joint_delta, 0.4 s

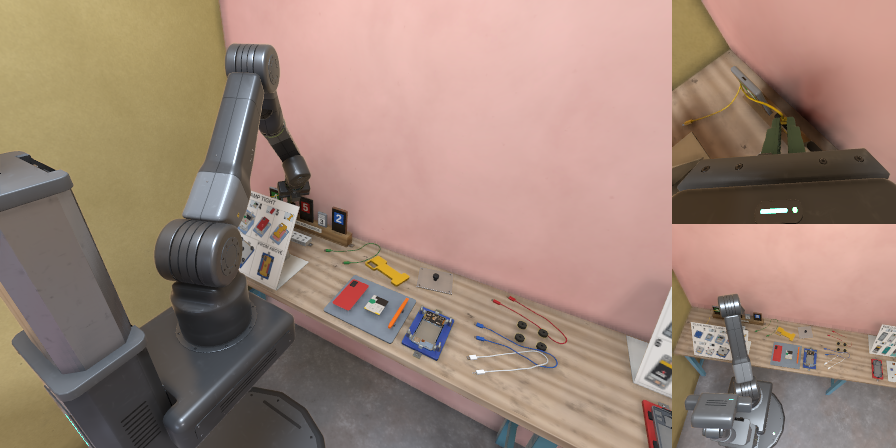R joints -23 57 76 60 20 -80, 648 280 120, 41 49 -77, 77 -64 0, 8. Torso joints 439. Base. Camera -228 -478 711, 72 45 -52, 54 -84 2

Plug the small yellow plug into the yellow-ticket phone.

R502496503511502491492 B500500500
